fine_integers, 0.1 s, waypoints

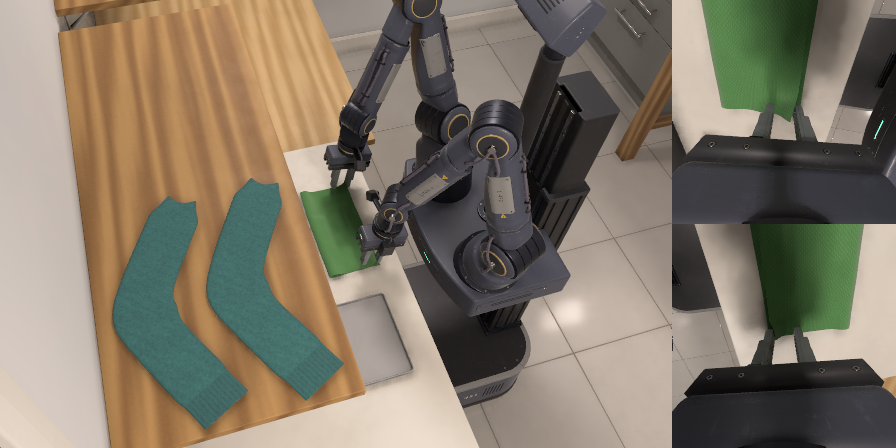R 325 -205 23, 19 7 -98, 98 -1 19, 28. L 325 41 24, 19 -3 -98, -98 -1 -19, 28. Base. Camera 724 866 1466, -20 -54 -82, -95 30 3
32540,-20472,2297,21532,21525,2888,2791,32467,4133,2365,-21366,21320,-2413,2799,0,0,0

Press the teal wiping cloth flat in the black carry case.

31019,-19555,2770,21513,21513,2897,2791,30574,3826,2844,-21382,21329,-2390,2799,2,-33,-1
